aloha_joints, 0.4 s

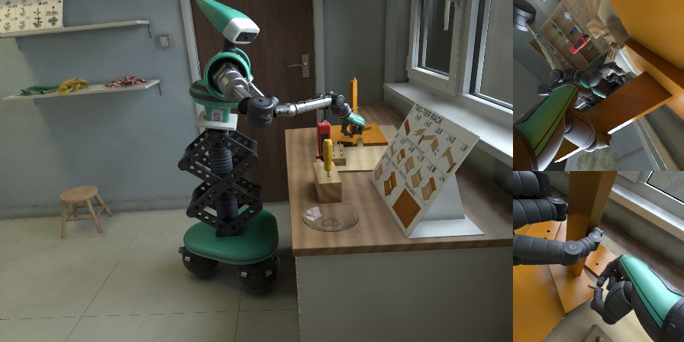R joints 54 61 -49 98 70 -50 25, 580 -242 803, -5 29 -96, 99 17 0, 0, tips 18 37 106, 19 55 108, 7 44 67, -10 41 60, -21 40 54. L joints 45 8 -45 83 94 -26 -152, 602 -166 900, 86 -51 0, 51 86 -1, 54, tips 14 -11 124, 23 -80 125, 6 -80 125, -10 -43 56, -22 -42 51. Torso joints 188. Base. Camera 184 -1836 1291, -2 93 -36, 100 -1 -9
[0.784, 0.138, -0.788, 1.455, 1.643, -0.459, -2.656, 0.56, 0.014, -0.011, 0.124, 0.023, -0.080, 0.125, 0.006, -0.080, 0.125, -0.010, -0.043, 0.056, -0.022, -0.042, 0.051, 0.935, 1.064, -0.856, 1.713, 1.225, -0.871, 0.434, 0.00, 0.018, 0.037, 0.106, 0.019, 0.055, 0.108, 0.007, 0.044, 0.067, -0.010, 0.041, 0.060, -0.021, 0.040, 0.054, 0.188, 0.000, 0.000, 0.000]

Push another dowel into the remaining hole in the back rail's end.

[0.783, 0.138, -0.787, 1.454, 1.645, -0.460, -2.659, 0.41, 0.018, -0.042, 0.118, 0.021, -0.064, 0.123, 0.005, -0.066, 0.122, -0.011, -0.042, 0.056, -0.022, -0.042, 0.051, 0.965, 1.129, -0.810, 1.696, 1.299, -0.889, 0.281, 0.00, 0.018, 0.038, 0.105, 0.019, 0.052, 0.106, 0.007, 0.044, 0.067, -0.010, 0.042, 0.059, -0.021, 0.040, 0.055, 0.188, 0.000, 0.000, 0.000]
